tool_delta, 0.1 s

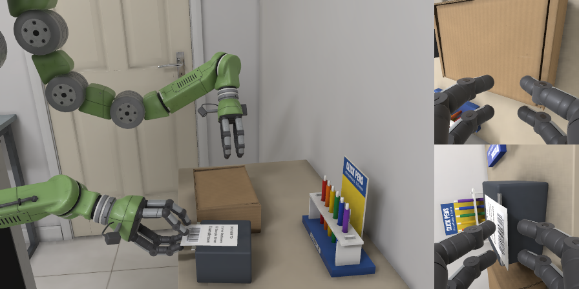R -93 457 688, 94 34 -6, -34 94 2, 22, tips 18 -18 147, 18 19 146, -18 20 146, -18 -19 146. L 31 402 998, 6 86 -51, -7 51 86, 26, tips 19 21 147, 18 -21 146, -18 -21 147, -18 21 146. Base. Camera 535, -1 35 94, 100 4 0

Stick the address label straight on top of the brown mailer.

R500497509500500500492t500504500i500497500m500497500r500503500 L501500500500500500501t500501500i500500500m500500500r500500500 B500500500
